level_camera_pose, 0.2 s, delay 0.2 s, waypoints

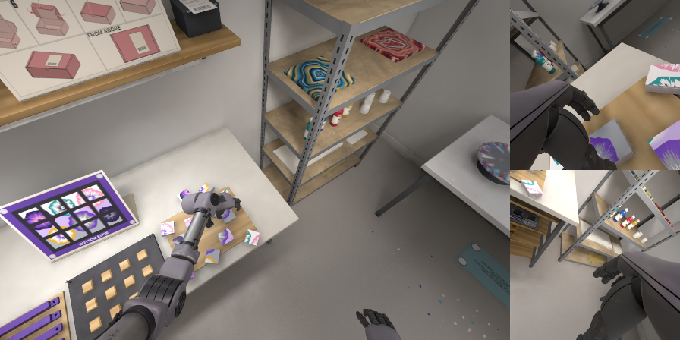R 323 774 -83, 16 99 -3, 3 3 100, 96, tips 15 -12 123, 26 105 124, 5 106 125, -16 106 122, -40 102 103. L -118 904 348, 0 100 0, -85 0 -53, 69, tips 15 -4 124, 24 -89 126, 5 -89 125, -11 -40 66, -27 -37 60. Base. Camera 956, 0 85 53, 100 0 0
R581694229516599497503503600096t500500500i500500500m500500500r500500500l500500500 L471726337500600500415500447069t500500500i500500500m500500500r500500500l500500500 B500500500

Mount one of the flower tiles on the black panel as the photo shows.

R581694229515599497503503600096 L470732336500600501415500448059t500493500i499507500m500507500l500499500
